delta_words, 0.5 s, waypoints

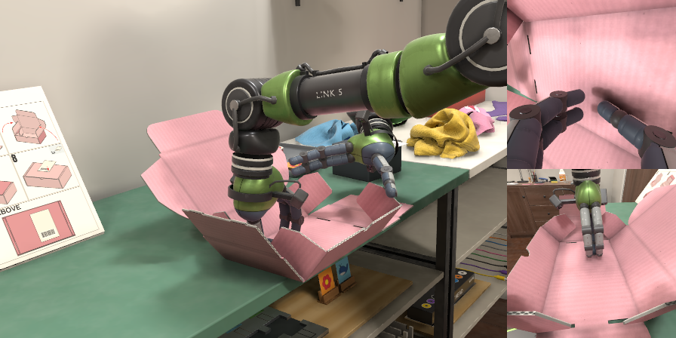R 127 286 955, -67 33 -67, -72 -8 68, 126, tips 0 -102 127, 12 100 130, -12 100 130. L 28 344 863, 32 83 46, -57 56 -60, 14, tips 0 15 144, 12 -16 146, -12 -16 146. Base. Camera 1189, -1 26 97, 100 6 0

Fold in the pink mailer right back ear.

R right 2 up 2 away 3 tipnear 5 cw 2 tipleft 7t500510507i500492505m500492505 L right 1 down 10 near 1 tipaway 0 open 35t500535505i500499501m500499501 B500500500
